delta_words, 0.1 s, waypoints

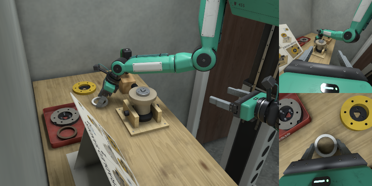R -164 690 1051, -48 88 -1, -4 -1 100, 77. L 283 418 686, -62 17 77, 78 0 63, 85. Base. Camera 710, 2 52 85, 100 -4 0

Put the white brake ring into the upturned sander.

R left 3 up 51 near 14 tipaway 0 close 10 L left 1 ccw 1 B500500500
